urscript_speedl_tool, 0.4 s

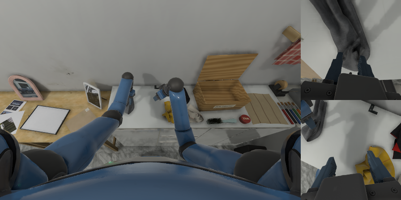R 64 623 421, -24 91 35, 82 0 57, 70. L -175 781 471, -11 96 -27, 92 0 -39, 36. Base. Head 0 58. Camera 832, 0 85 53, 100 0 0

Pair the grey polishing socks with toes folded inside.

speedl(in_tool([0.000, 0.000, 0.000, 0.00, 0.00, 0.00]), a=5) # right
rq_move(65) # right
speedl(in_tool([0.032, -0.004, -0.016, 0.01, 0.22, -0.02]), a=5) # left
rq_move(158) # left
set_base([0.000, 0.000, 0.000])
set_head([0.00, 0.00])
